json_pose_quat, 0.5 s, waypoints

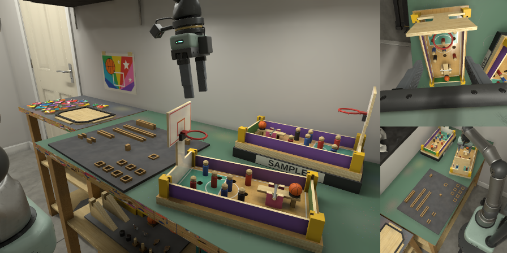R 410 -307 1122, 4 -14 -99, 97 22 1, 75. Base. Camera -37 -621 1221, 76 56 -33, 60 -80 1
{"arm": {"position": [0.410, -0.307, 1.122], "rotation": [0.059, 0.622, 0.780, -0.041], "gripper": 0.075}, "base": [0.000, 0.000, 0.000]}

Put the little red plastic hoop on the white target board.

{"arm": {"position": [0.410, -0.307, 1.136], "rotation": [0.058, 0.622, 0.780, -0.041]}}
